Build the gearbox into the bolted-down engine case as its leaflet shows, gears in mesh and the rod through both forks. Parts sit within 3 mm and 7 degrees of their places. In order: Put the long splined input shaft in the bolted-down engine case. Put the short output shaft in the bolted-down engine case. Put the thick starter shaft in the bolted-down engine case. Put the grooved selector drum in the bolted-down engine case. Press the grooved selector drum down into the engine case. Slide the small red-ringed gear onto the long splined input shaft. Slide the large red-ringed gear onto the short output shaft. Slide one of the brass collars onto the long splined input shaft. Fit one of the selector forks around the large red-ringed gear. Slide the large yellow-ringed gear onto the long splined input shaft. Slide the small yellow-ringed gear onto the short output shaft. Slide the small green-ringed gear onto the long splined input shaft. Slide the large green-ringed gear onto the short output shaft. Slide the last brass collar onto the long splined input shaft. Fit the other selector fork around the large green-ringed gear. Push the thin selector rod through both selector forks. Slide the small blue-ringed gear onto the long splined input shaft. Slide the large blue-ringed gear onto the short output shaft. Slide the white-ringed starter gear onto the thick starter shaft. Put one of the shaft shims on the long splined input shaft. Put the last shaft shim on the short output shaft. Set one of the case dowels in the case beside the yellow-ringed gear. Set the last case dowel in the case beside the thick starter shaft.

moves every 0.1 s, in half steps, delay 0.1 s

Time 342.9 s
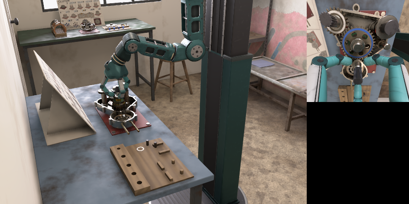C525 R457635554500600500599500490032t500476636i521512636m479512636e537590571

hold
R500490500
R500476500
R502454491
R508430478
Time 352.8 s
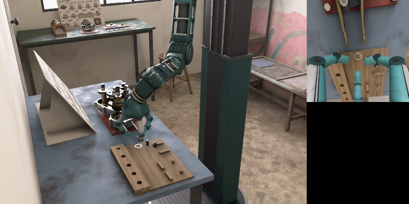C525 R480649495500600500597500477038t500470637i522513636m478513636e523588551

R500510500
R500526498
R502538498
R502544498
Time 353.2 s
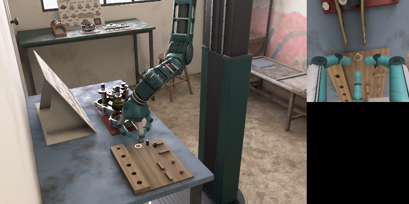C525 R480652495500600500597500477036t500474636i523513636m478513636e523588551

R500540498
R500530500
R500516500
R500506500
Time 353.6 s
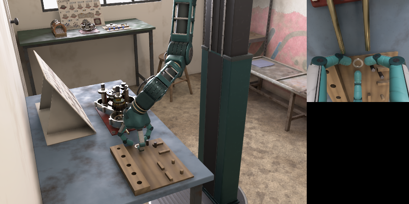C525 R480660494500600500597500477036t500474636i523513636m478513636e522588550

R500502500
hold
Ri499500500m501500500
Rt500504500i496498500m504498500
hold
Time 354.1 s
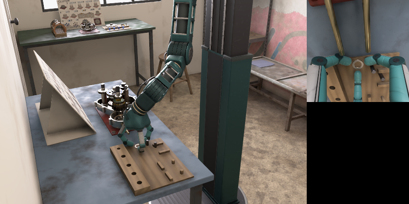C525 R480660494500600500597500477035t500474636i522513636m478513636e522588550

Rt500504500i496498500m504498500
Rt500503500i496498500m504498500
Rt500503500i496498500m504498500
Rt500503500i496498500m504498500
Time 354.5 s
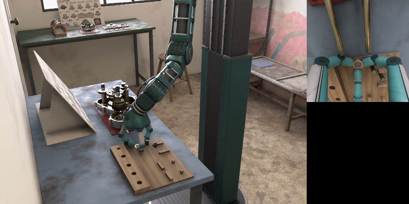C525 R480660494500600500597500477024t500479636i517510636m483510636e522588550

Rt500503501i496498501m504498501
Rt500500499i498499499m502499499
Rt500502498i496498497m504498497
hold
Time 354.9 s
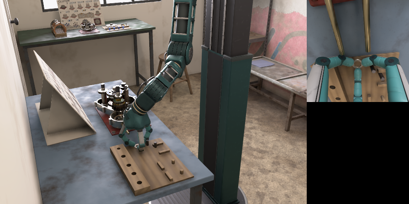C525 R480660494500600500597500477021t500480637i516509637m484509637e522588550

R500490500
R500470500
R498440500
R497412505500502500500
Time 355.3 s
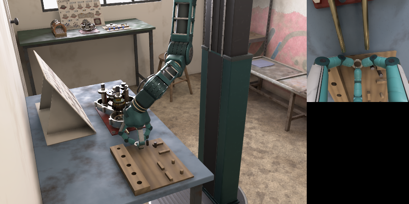C525 R480656494500600500597500477021t500480636i516509636m484509636e522588550

R494394513500506500500
R492388524500508500500
R485392539502514500500
R478400557502518500500
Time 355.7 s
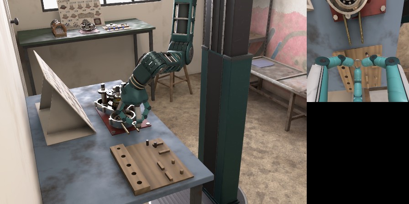C525 R479634498500600499596500473021t500480636i516509636m484509636e523589552

R469416573502522500500
R466432588502526500500
R462452599502528500500
R459468607502528500500
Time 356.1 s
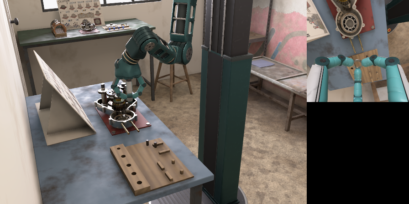C525 R473618513500600499591500458021t500480636i516509636m484509636e522589555

R457484606502530500500
R459494604502536500500
R460500601502540500500
R460502601502540500500
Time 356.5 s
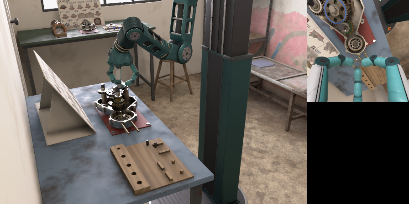C525 R465615532500600499581499441021t500480636i516509636m484509636e521590561

R460508601502540502500
R461516603502540502500
R463530597502536502500
R467542582502530502500
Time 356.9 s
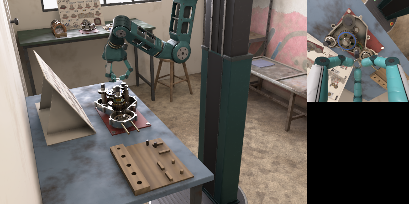C525 R456617555500600499558499419021t500480636i516509636m484509636e520590564

R478546557502520500500
R488542531502512500500
R494532513
R499518504
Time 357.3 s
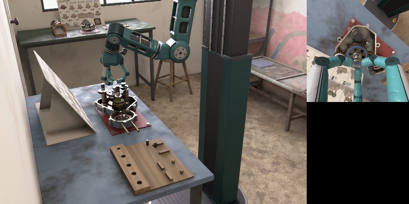C525 R452625565501600499548499412021t500480636i516509636m484509636e520590566

R500508500
hold
hold
R500506500
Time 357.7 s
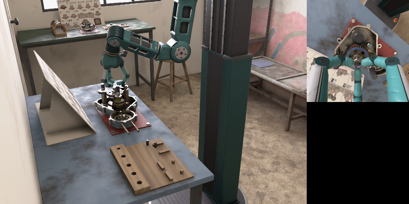C525 R452627565500600500547500412021t500480636i516509636m484509636e521590566

R500512500
R502516500
R502518500
R500520500
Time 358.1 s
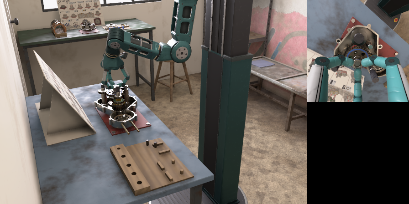C525 R452630565500600500547500412021t500480636i516509636m484509636e522590566

R500520500
R500512500
R500504500500500502500
hold
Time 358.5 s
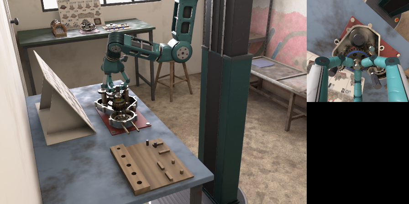C525 R452633565500600500547500412021t500480636i516509636m484509636e522590567

hold
R500500500t500501499i497498498m503498498
Ri499499499m501499499
Rt500499500i501500500m499500500
Rt500498500i501501500m499501500
Rt500497500i502501500m498501500
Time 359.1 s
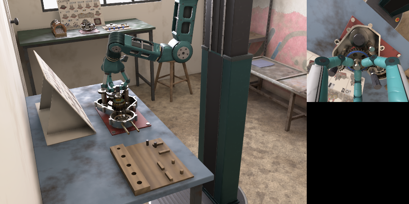C525 R452633565500600500548500412022t500480636i516509636m484509636e523590567

Rt500496500i505503500m495503500
hold
hold
hold
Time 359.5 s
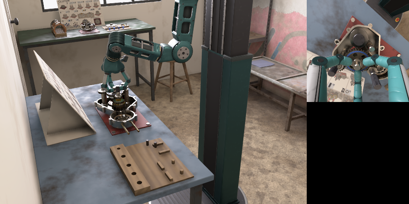C525 R452633565500600500548500412031t500476636i520512636m480512636e523590567

hold
R500498500
R500488500
R500474500
R500464500
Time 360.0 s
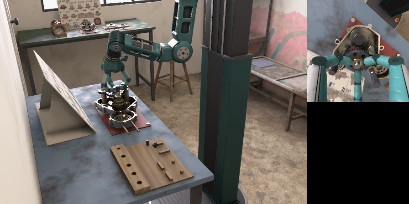C525 R452632565500600500548500412033t500475636i521512636m479512636e523590567

R500462500
R500474500
R500492500
R500510500
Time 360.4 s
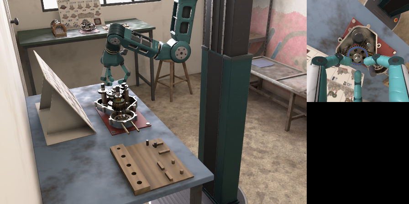C525 R452625565499600500548500412033t500475636i522512636m479512636e521590566

R500518500
R500514500
R500506500
hold
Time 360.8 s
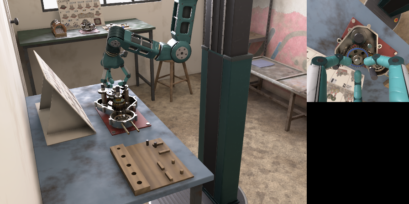C525 R452628565500600500548500412033t500475636i522512636m479512636e521590566

hold
Rt500498503i502501503m498501503
Rt500486511i513507511m487507511
Rt500469516i531518517m469518517
Rt500453513i542524513m458524513
Rt500461506i537521505m463522505
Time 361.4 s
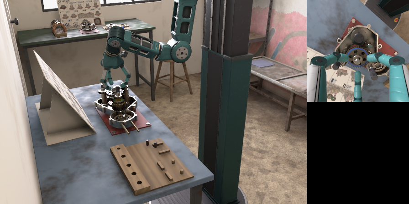C525 R452628565500600500548500412064t500460648i535520648m465520648e522590566

Rt500476500i523513499m477513499
Rt500487498m490506498
hold
hold
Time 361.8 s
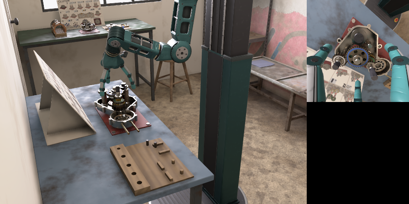C525 R452628565500600500548500412148t500419653i572542653m428541653e522590566

hold
R501482496t500511500i495497500m504497500
R506466489500496500500t500513501i490495500m509495500
R516452466500490500500t500511500m510494500
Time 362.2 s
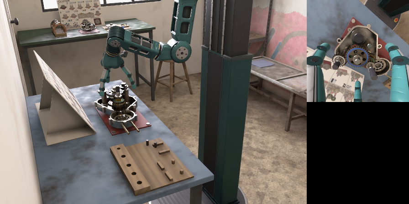C525 R452627565500600500547500412148t500418653i571541653m428541653e521590566

R528450446500482500500t500507499i492495499m509495499
R533460437500472498500t500505499i491495499m509495499
R533478437500464498500t500504500i491495500m509495500
R534488434500462498500t500505500i490494500m510494500
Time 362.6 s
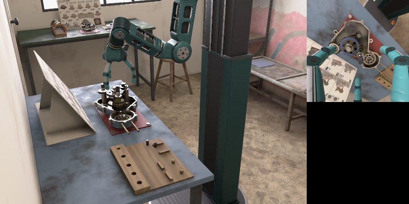C525 R457617556499600500558501419119t500432652i559534653m441534652e521590565

R539492427500462498500t500507500i490494500m511494500
R542496421500462498500t500508500i490494500m510494500
R543498415498462500500t500508500i490494500m510494500
R543500415498464500500t500508500i490494500m510494500
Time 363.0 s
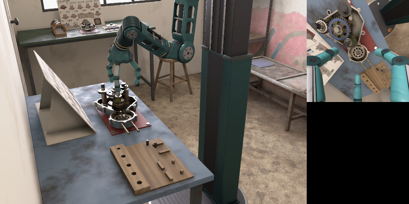C525 R465616541500600501578501437096t500439652i547527653m454527652e524590564

R541502417498466498500t500508500i490494500m510494500
R544508412498472498500t500508500i490494500m510494500
R549514403498480498500t500510500i489494500m510494500
R550526401500486498500t500512500i489494500m511494500
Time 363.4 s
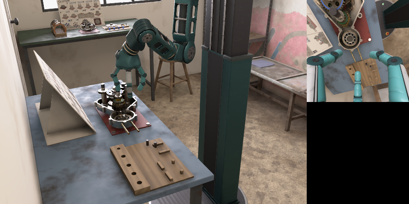C525 R473616526500600501590501456074t500448652i537521653m464521653e525590562

R549540403t500512500i489494500m511494500
R543560415498502498500t500512500i489494500m511494500
R537574428498510500500t500512500i493496500m506496500
R527582448498512500500t500512500i495497500m505497500
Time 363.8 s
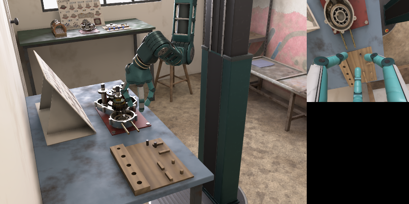C525 R484624504500600501593500463041t500464652i522513653m478513653e524589554

R516582468498510498500t500512500i496498500m503498500
R507568484498506498500t500501500i496498499m504498499
R503548493t500503498i492495496m508495496
R500528498t500504500i499500500m501500500
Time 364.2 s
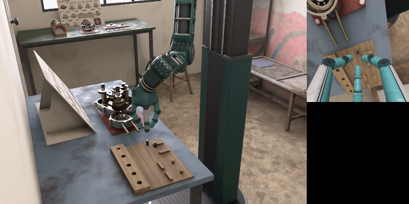C525 R488640496500600501590500457024t500477653i517510653m483510653e524588551

R500514500t500505499i498499499m502499499
R500506502t500505499i496498499m503498499
Rt500501501i503501501m498501501
Rt500500501
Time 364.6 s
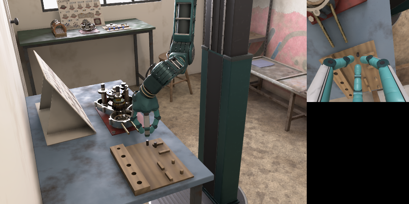C525 R488644496500600500590500457016t500481651i513507651m487507651e524588551

Rm496502502
R498502500
R500512500
R500524500
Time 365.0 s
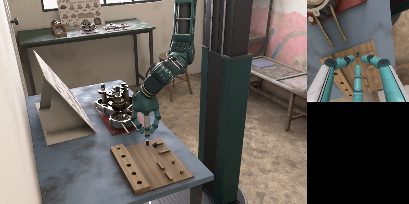C525 R489644496500600500590500457020t500481652i516509652m485509652e524588551

R500532500
R500536500
R500530502
R500522502
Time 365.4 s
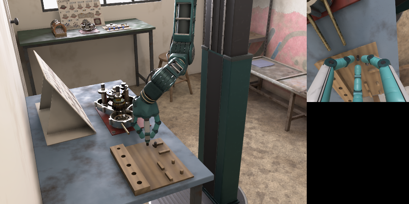C525 R488650496500600500590500457020t500481652i516509652m484509653e524588551

hold
R500504500
hold
hold
Rt500502500i498499500m503498500
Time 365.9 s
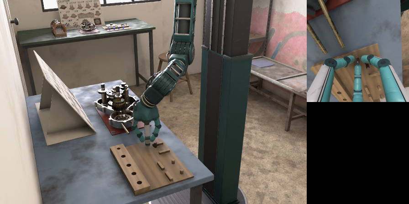C525 R488654496500600500590500457020t500481652i516509652m484509653e524588551

Rt500505500i496498500m505497500
hold
Rt500505500i496497500m505497500
Rt500505500i496497500m505497500
Rt500505500i496497500m505497500
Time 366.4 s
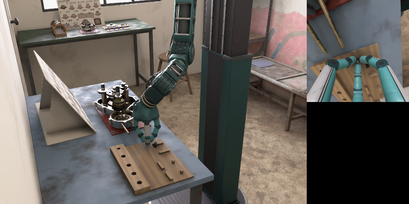C525 R488653496500600500590500457010t500486652i512507653m489506653e524588551

Rt500501500i498499499m502499499
Rt500505497i492495495m509495494
Rt500510493i486492490m515491489
R500500500t500514492i482490488m518490487
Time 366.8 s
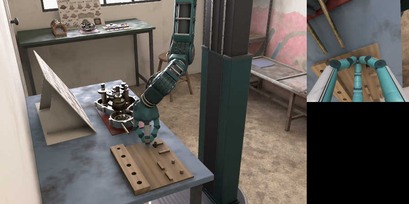C525 R488653496500600500590500457006t500488653i511506653m491505653e524588551

R500496500i483490489m517490488
R500482500t500513493m516491489
R499466506500502500500
R493450530500512500500
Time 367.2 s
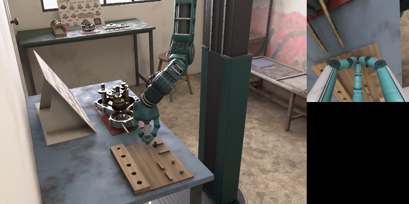C525 R488652496500600500590500457004t500489652i510506652m492505652e524588551

R486440556500522500500
R478448579500530500500
R475464592500534502500
R475476603500534502500
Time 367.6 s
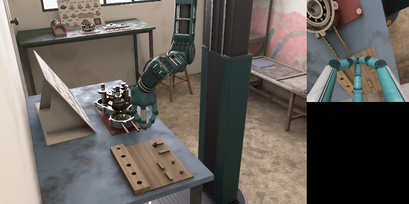C525 R486641506500600500584500445004t500489652i510506652m492505652e525590557

R475482604500532500500
R475486603502532500500
R474488599502532500500
R476488596502534502500
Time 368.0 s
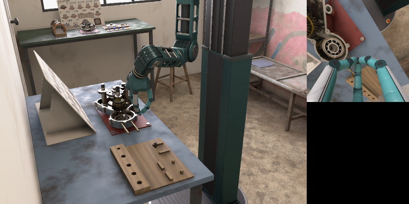C525 R481637527500600499568499427004t500489652i510506652m492505652e530590568

R477488594502534502500
R478488590502534500500
R478492588502534500500
R480502575502534502500
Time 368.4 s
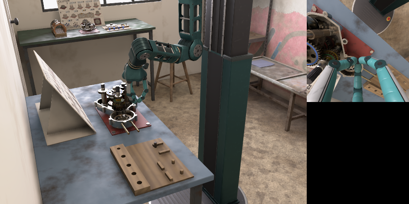C525 R476635544500600499552500414004t500489652i510506652m492505652e535590572

R485514558502532502500
R490524532502524502500
R496528511502514502500
R498524500502506500500
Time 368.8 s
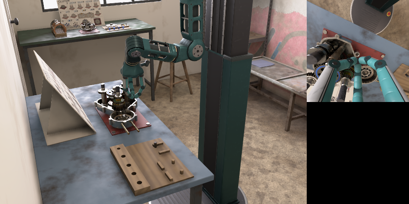C525 R473636558500600499530499405004t500489652i510506652m492505652e536590572

R500514498
hold
R500502500
Ri484490490
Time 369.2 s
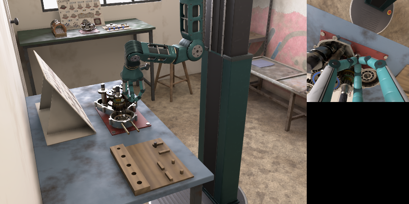C525 R473640559500600500526500404004t500489652i510506652m492505652e536590571

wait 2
R500504498
R500508498i484489490
R498510498i484489490
R498508500i484489490
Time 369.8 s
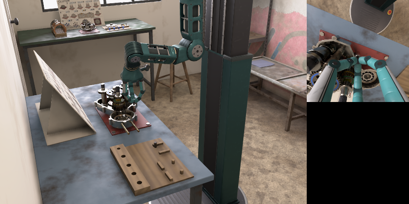C525 R472641559500600500526500403004t500489652i510506652m492505652e536590571

R500506500i484489490m515490490
R504504499i484489489m515490490
Ri484489489m515490490
R502500502i484489489m515490490
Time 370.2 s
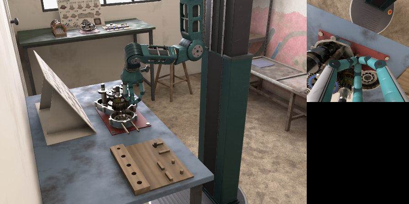C525 R473642559500600500526500404004t500489652i510506652m492505652e536590572

R501500504i485489490m515490490
R498500502i485489490m515490490
Ri485489490m515490490
R498500498i485489490m515490490
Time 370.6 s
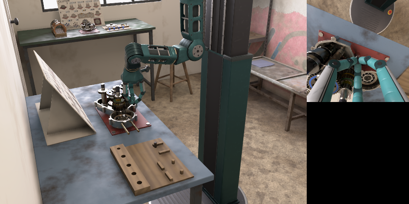C525 R473642559500600500526500404004t500489652i510506652m492505652e536590572

R500500498i485489490m515490490
R502502498i485489490m515490490
Ri485489489m515490490
R500504500i485489489m515490490
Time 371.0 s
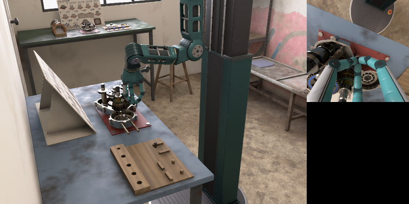C525 R473643559500600500526500403004t500489652i510506652m492505652e536590572

R500508502i485489490m515490490
R500512500i485489490m515490490
R500508500i485489490m515490490
Ri485489490m515490490
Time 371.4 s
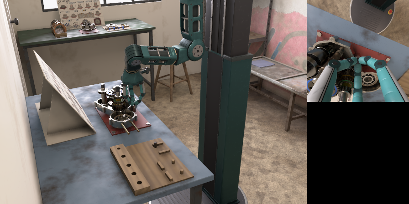C525 R473644559500600500526500403004t500489652i510506652m492504652e536590572

Ri485489490m515490490
Ri485489490m515490490
Rt500510495i488491493m511492493
Rt500503499i496497498m504497498
Rt500499500i501500500m499500500
